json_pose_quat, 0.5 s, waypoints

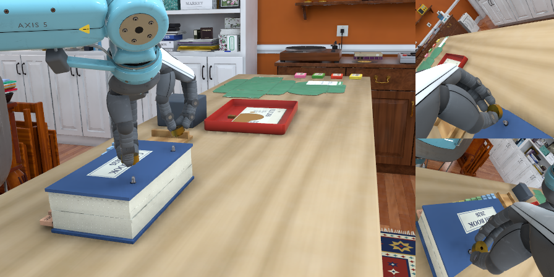R 556 -99 120, 0 1 -100, -47 88 1, 16, tips 16 31 124, 24 61 125, 6 64 125. L 564 82 123, 1 0 -100, -46 -89 0, 10, tips 15 -34 124, 24 -59 125, 7 -58 124. Base. Camera 835 -640 309, -27 92 -27, 96 28 -2
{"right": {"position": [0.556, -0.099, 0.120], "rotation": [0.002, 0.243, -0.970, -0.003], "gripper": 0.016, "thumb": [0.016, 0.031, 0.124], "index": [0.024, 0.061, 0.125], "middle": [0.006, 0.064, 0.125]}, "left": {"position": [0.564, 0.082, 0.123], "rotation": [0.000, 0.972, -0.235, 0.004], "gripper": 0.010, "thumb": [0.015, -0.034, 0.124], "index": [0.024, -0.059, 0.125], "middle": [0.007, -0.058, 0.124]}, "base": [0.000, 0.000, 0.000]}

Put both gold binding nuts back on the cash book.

{"right": {"position": [0.556, -0.088, 0.120], "rotation": [-0.001, 0.313, -0.950, -0.001], "gripper": 0.002, "thumb": [0.015, 0.039, 0.122], "index": [0.023, 0.057, 0.124], "middle": [0.006, 0.058, 0.123]}, "left": {"position": [0.558, 0.074, 0.123], "rotation": [0.000, 0.979, -0.202, 0.003], "gripper": 0.006, "thumb": [0.015, -0.036, 0.124], "index": [0.023, -0.056, 0.124], "middle": [0.006, -0.058, 0.124]}}
